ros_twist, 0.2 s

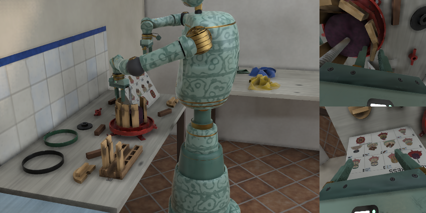R 339 -400 328, 0 0 -100, 20 98 0, 110. L 464 -6 177, 0 -1 -100, 86 -52 0, 30. Base. Camera 115 1821 821, 6 -93 -35, -100 -6 -2

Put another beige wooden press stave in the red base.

right_twist: {linear: {x: 0.000, y: 0.000, z: 0.000}, angular: {x: 0.00, y: 0.00, z: 0.00}}
right_gripper: {position: 0.110}
left_twist: {linear: {x: -0.003, y: 0.016, z: 0.102}, angular: {x: 0.00, y: 0.00, z: 0.00}}
left_gripper: {position: 0.030}
cmd_vel: {linear: {x: 0.000, y: 0.000}, angular: {z: 0.00}}
